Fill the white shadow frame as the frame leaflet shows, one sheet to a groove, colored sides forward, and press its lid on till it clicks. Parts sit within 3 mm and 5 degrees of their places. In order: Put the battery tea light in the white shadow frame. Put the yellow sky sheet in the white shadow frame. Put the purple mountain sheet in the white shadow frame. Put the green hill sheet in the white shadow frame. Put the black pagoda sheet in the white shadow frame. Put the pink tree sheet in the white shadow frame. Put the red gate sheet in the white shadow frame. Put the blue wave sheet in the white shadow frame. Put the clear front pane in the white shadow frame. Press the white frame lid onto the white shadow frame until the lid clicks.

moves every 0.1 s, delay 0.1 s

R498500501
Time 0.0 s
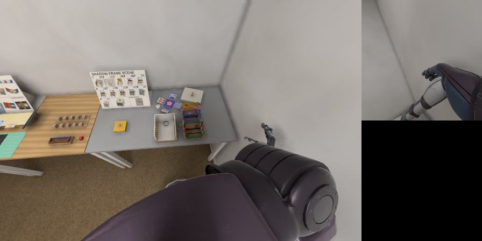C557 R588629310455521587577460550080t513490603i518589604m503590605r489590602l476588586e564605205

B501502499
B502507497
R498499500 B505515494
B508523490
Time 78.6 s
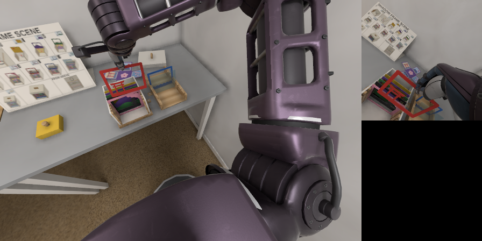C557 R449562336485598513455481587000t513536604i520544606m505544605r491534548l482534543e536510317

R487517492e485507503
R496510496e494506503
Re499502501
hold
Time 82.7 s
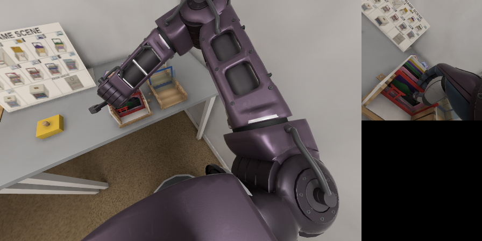C557 R442594333493597523456476587015t513525604i520553604m505554604r492534553l482533548e513525321

R501490498m500504502
R503481501i500500501r500500501
R506472505i500499500m500497500l500500501e515482497
R513473516499499500500i500498500m500495500l500500501e523482498
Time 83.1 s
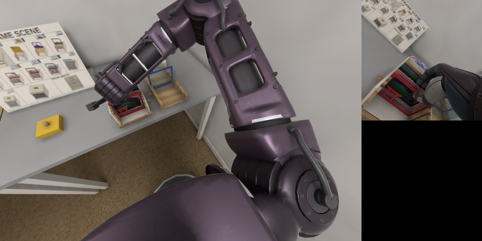C557 R443589333493597523456476587018t513525604i520555605m505558606r492534555l482533549e515522320

R521484530
R527496541
R528501545499500500500
R529503546498499500500
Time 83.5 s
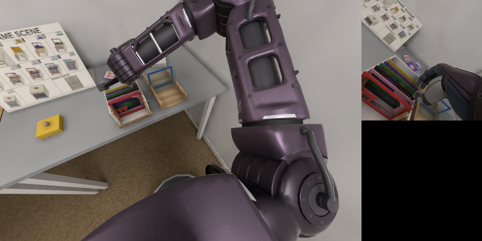C557 R452584345492597521455477587015t513525604i520553605m505553605r492534555l482533549e526519321

R528502545e532508504
R529502545499500501500e528507502
R528502545499500501500e527512503
R528503545e526519504
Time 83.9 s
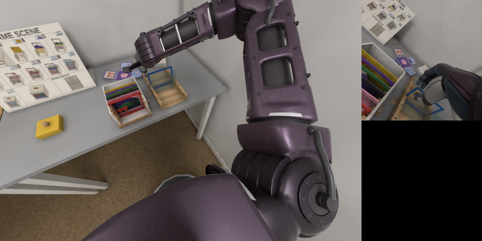C557 R463585363492598519455479587015t513525604i520553605m505553605r492534555l482533549e539522323

R528503545499499500500
R525510538499500500500
R517519525
R508525512500500500500
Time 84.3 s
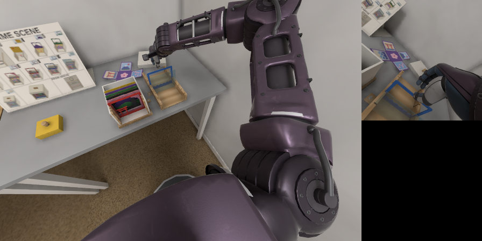C557 R473588379491598517454481587015t513525604i520553605m505553605r492534555l482533549e546528324

R503523504
R500515500
R499507499
hold
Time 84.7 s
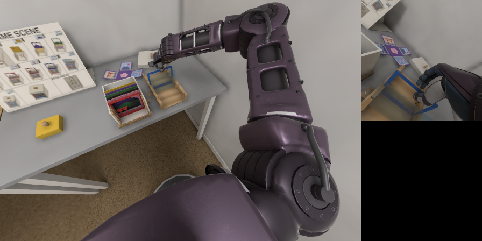C557 R475596382491598517454481587015t513525604i520553605m505553605r492534555l482533549e547534326

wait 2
Rt500503500i500496500m500495500
hold
Rt500503500i500495500m500494499
Rt500503500i500495500m500494499
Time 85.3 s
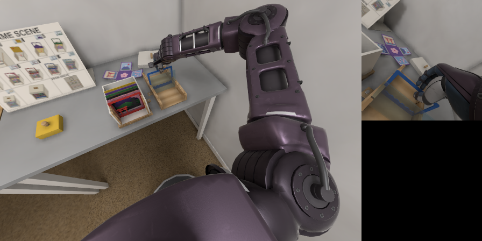C557 R475596382491598517454481587010t513527604i520550605m505550606r492534555l482533549e547535326

Rt500503500i500495500m500495500
Rt500504500i500495500m500496500
Rt500504500i500495500m501500500
Rt500504501m500501500
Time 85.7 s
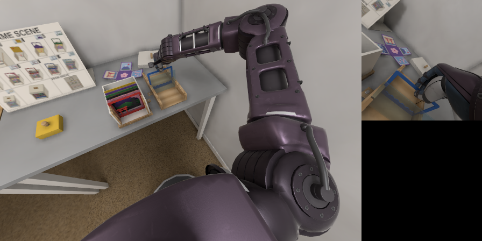C557 R475596382491598517454481587001t513530604i520545606m505545606r492534555l482533549e547534326

Rt499500500i499498499m500499499
Rt501515494i497491496m499491496r500500499
R500495499t504530482i495483491m499484490r500500497l501500498
R500487498t507539472i494479487m498480487
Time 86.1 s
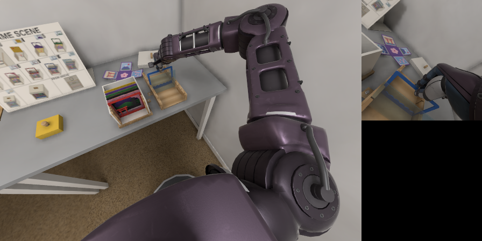C557 R475596382491598517454481587000t513532605i520544606m505545605r492534555l482533549e547534326

R500476498t507538473
R500468498i494478487m498480487r500500498l500500498e506490497
R499460499t506536475r500500498e507486495
R500453499r500500498l500500498e504480494
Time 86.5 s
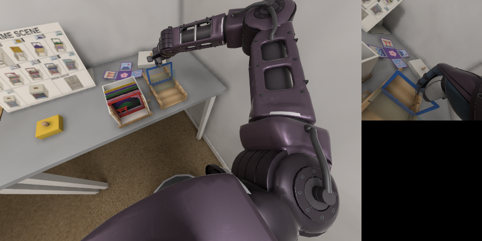C557 R475589382491598517454481587000t513535603i520543605m505543605r492534552l482533547e548531325

R498447496e502476492
R495447490r500500498l501501498e501475491
R488455479499500501500e499477491
R481470466499500502500e496480492
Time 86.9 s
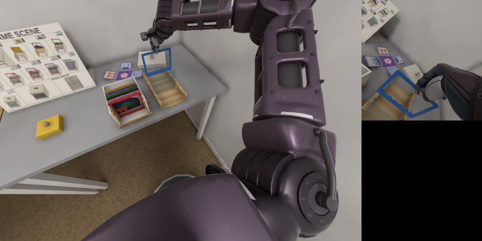C557 R474570381491598517454481587000t513535603i520543605m506543605r492534550l482533545e549523322

R476485456499500502500r500501498l500501499
R474494452499500502500
R473498450
R473499450498500502500
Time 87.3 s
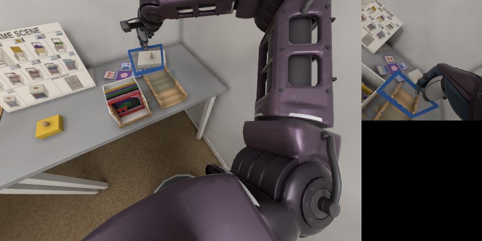C557 R466562366489598516455481587000t513535603i520543605m506543605r492535548l482535544e547516319

R473499450m497479486r499501499l499500499e481486495
R473500450498500502500e477485494
R473501451499500502500
R473501451499500502500e472486492
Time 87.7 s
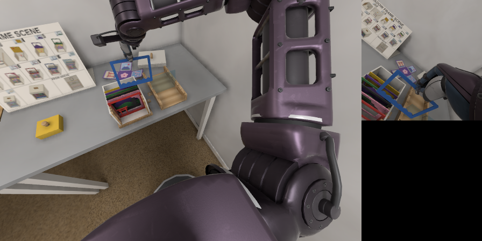C557 R455562347486598514456481588000t513535603i520543605m506543605r491535547l481535543e539511318

R478506459499499502500e474489492
R485514472499499501500e481497497
R493516486e488503501
R498510495
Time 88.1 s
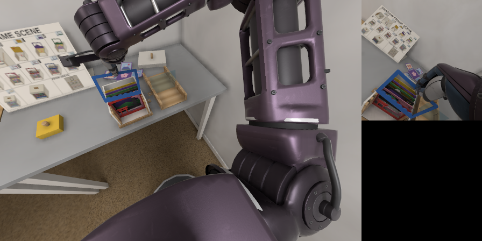C557 R447564332484598513456481587000t513535603i520543605m506543605r491536547l481535542e530508316

hold
hold
R499500499
hold
R497502501504501499500
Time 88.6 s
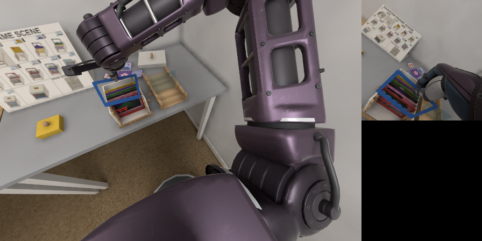C557 R446567330484598513456481588000t513535603i520543605m506543605r491536547l481535542e528509316

R496504501507502497500
R496506500507501497500m497479484r500501500
R498506499
R500507499501500500500
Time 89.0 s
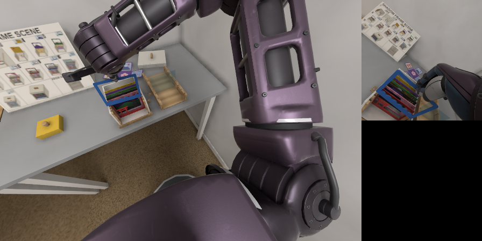C557 R445568331486597519456477587000t513535603i520543605m506543605r491536547l481535542e525508316

R501507499
R501507500
R502507501
R500509500500500499500
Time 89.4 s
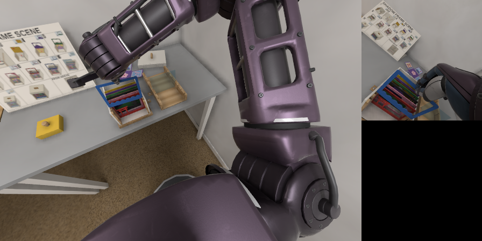C557 R446571331486597520456476587000t513535603i520543605m505543605r491536547l481535542e524510316

R499511498501500498500
R498508498
R498503498
hold
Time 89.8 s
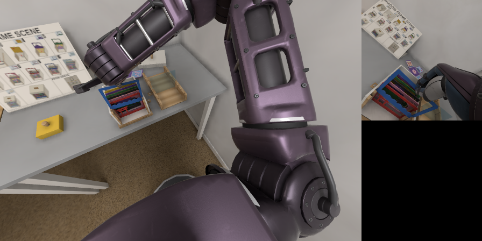C557 R446575331488597521456476586000t513535603i520543605m505543605r491536547l481535542e523512317

hold
hold
R496512497502500497500
R493526495503499494500e477508499
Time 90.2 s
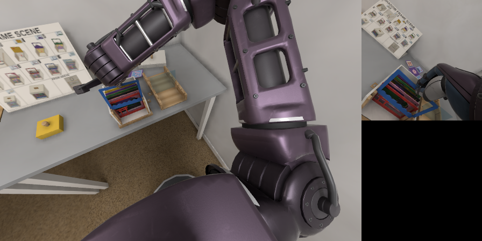C557 R446575331488597521456476586000t513535603i520543605m505543605r491536547l481535542e522512317

R493538495503499494500
R496541497
R499535499501500499500
R500526499
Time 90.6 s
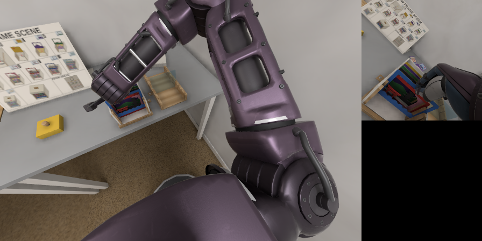C557 R444589330494597524454476585000t513535603i520543605m505543605r491536547l481535542e515518318

R499514499
hold
hold
hold
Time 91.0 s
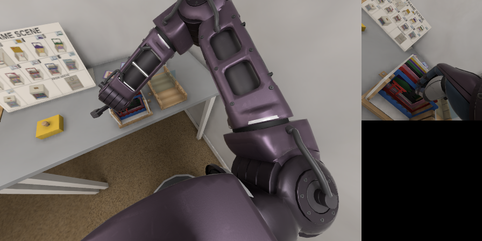C557 R444595330494597524454476585000t513535603i520543605m505543605r491536547l481535542e512523320

Rt503520491i497488495m499488493
Rt500499500i500499500m500499500
R500500498t500498500i499502500m500502500
R500500498t499497499i498505500m501505500
Rt500493500i499511500m501510500r500500501l500500501
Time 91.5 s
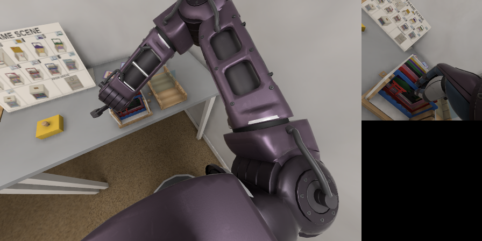C557 R444595330494597524454476585000t513532604i522543606m505544606r491536547l481535542e512523320

Rt500491500i500512499m500511499r500498505l501499504
Rt500495501i499507500m500511501r500499503l501499503
Ri499505500m500510501r500498505l501499505
R499500501t500501501m500508502r500499504
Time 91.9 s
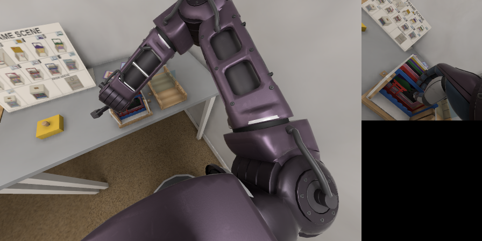C557 R444595330494597524454476585014t513525604i520551604m505551603r491535551l482534545e512523320

R499499500m501508502l500499503
R500495500i500504501m501507503l500499502e500493497
R500490499m501507503r500500501l500500501
R503482501i500503501r500500501l501500501
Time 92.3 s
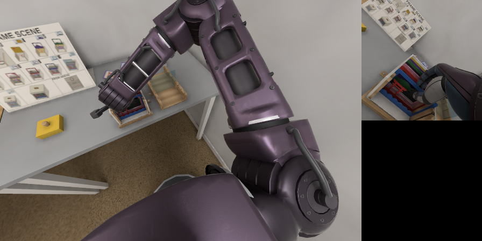C557 R444594330494597524454476585015t513525605i519552604m505554603r491534554l482533549e512522320

R509472507i500499501m500499501
R518472519499500500500i500498500m499495500
R527484533498500501500m499494499e542493505
R534497544498500501500e547502508
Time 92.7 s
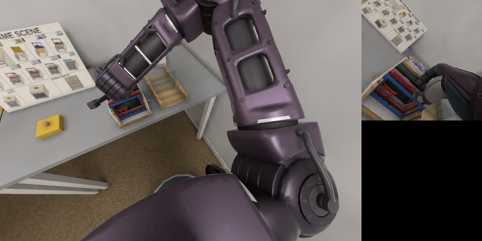C557 R448585333494597524454476585018t513525605i519555606m506557606r491534555l482533550e519516319

R536502548498500501500i500499500e547507507
R536503547498500501500e548516508
R536503546498500501500e546521507
R536503547498500501500e543524505
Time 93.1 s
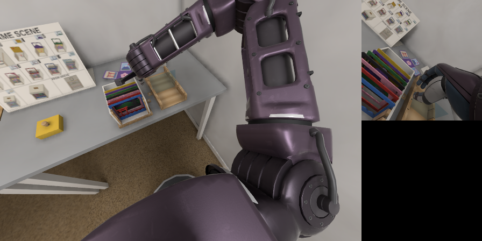C557 R461585351493598521454478586015t513525605i519553605m505553605r491534555l482533550e537519322

R536503548498500501500e537524503
R531509541498500501500
R524519531
R514525518
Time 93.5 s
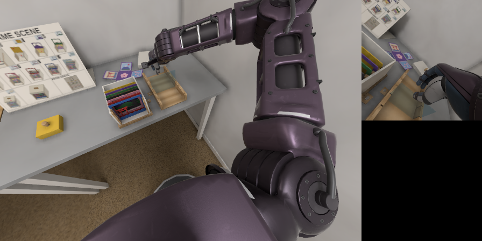C557 R475587369491598517454481587015t513525605i519553605m505553605r491534555l482533550e552528323

R506524508
R501517501
R500508499
hold
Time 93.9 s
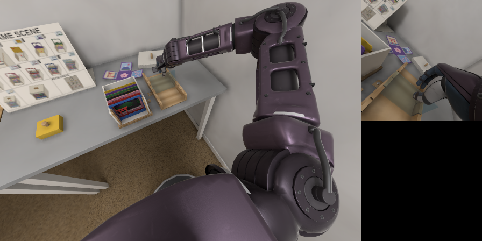C557 R479596374491598517454481587015t513525605i519553605m505553605r491534555l482533550e554534324

hold
hold
Rt500506500i500495500m500495500
hold
Rt500506500i500494500m500495500
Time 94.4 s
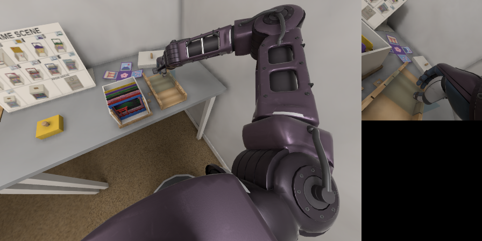C557 R479597374491598517454481587013t513526605i520552606m505553605r491534555l482533550e554534324

Rt500506500i500494500m500495500
Rt500506500i500494500m500495500
Rm500495500
Rt500509496i499494497m500497498
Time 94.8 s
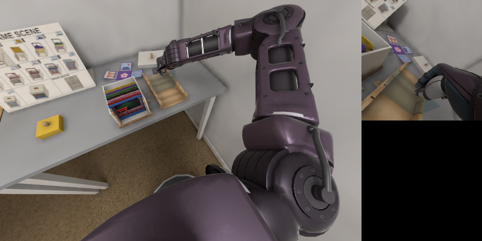C557 R479597374491598517454481587000t513533605i520546606m505546606r491534555l482533550e554534324

Rt503526486i497487493m499490493r500500498l500500498
R499494499t506539474i495481489m499483488
R499485499t507540471i494479488m499482488r500500497
R499473499500500500500t507539472l501500498e502483495
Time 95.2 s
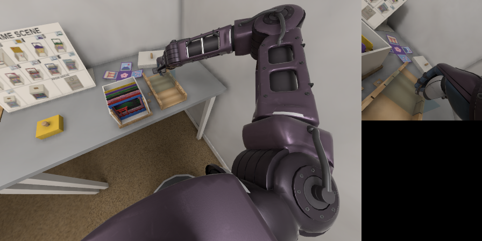C557 R479596374491598517454481587000t513536604i521544605m504545605r491534554l482533549e554534324

R500464498t507538473i494478488m499481488r500500498e503478493
R500455498i494478487r500500498l501501498e503474491
R500447499r500500498l500500498
R496444494
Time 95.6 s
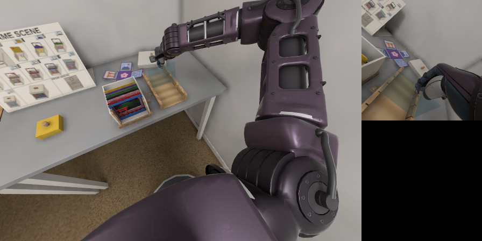C557 R479583374491598517454481587000t513537604i520545605m505545605r492534552l483533547e555526322

R489447483499500500500r500500498l500500498
R480460470499500501500
R472477458499500502500e488479493
R468491451499500502500r500501498l500501499e483482495
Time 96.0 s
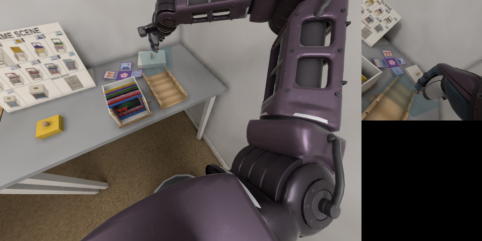C557 R475564368490598516454481587000t513536604i520544605m505545605r492534549l482533544e554517318

R467498449499500502500e479485496
R467500448499500502500e475487497
R467500449498500502500e472487496
R466499448498500502500e468486495
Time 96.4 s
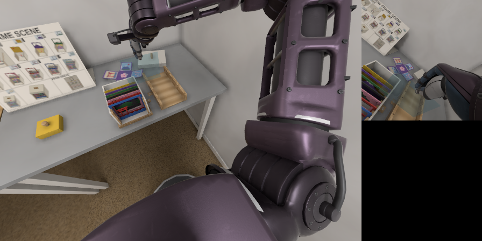C557 R463562350487598515455481587000t513536604i520544605m505545605r492535548l482534543e546510316

R467500449498500503500e465487494
R472506457e469492495
R481515470e475500499
R490517484e485505502
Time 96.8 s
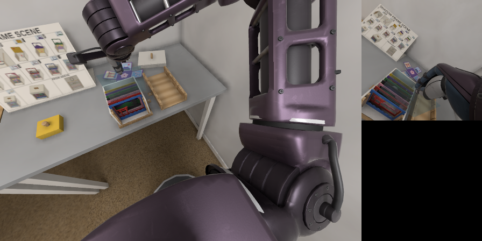C557 R450562331484598514456481588000t513536604i520544605m505545605r492535548l482534543e533506315

R496510494499499501500e494504502
Re500502501
R500500499
hold
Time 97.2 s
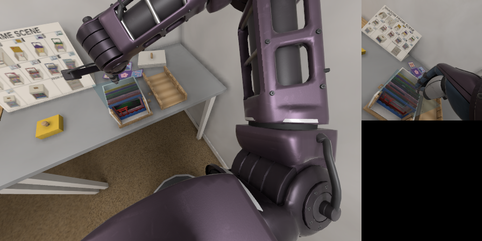C557 R448567327483598512456481588000t513536604i520544605m505545605r492535548l482534543e529507315

hold
hold
R499502501501500500500
R498505502
R498507501501501500500
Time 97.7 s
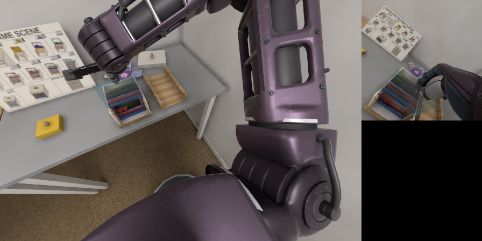C557 R448567327483598513455481587000t513536604i520544605m505545605r492535548l482534543e529507315

R499506500
R500506499
R500507499
R501507499
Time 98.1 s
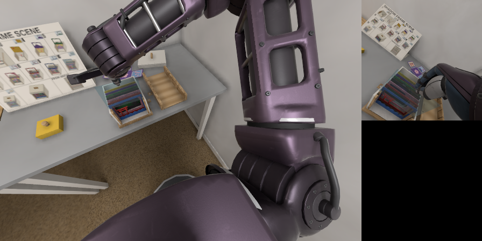C557 R448570328483598514456480588000t513536604i520544605m505545605r492535548l482534543e528508316

R502507500
R501509499501500499500
R499511498501500498500
R498508498
